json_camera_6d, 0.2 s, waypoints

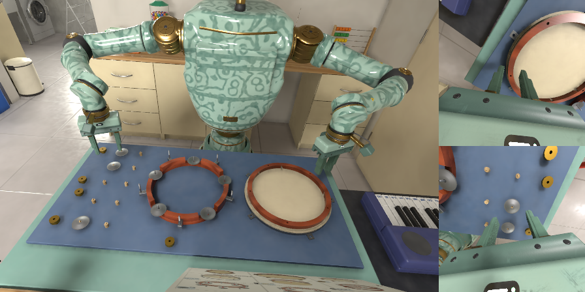R -360 7 777, -4 79 62, -94 18 -30, 56. L 327 71 751, -4 78 62, -93 20 -32, 32. Base. Camera 603, 5 -78 -62
{"right": {"position": [-0.360, 0.007, 0.777], "rotation": [0.345, 0.592, -0.728, -0.937, 0.181, -0.297], "gripper": 0.056}, "left": {"position": [0.327, 0.071, 0.751], "rotation": [0.377, 0.586, -0.717, -0.925, 0.204, -0.320], "gripper": 0.032}, "base": [0.000, 0.000, 0.000]}

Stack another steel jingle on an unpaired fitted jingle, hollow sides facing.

{"right": {"position": [-0.362, 0.030, 0.794], "rotation": [0.345, 0.593, -0.727, -0.938, 0.181, -0.297], "gripper": 0.056}, "left": {"position": [0.327, 0.070, 0.750], "rotation": [0.378, 0.586, -0.717, -0.925, 0.203, -0.322], "gripper": 0.032}, "base": [-0.001, 0.000, -0.001]}
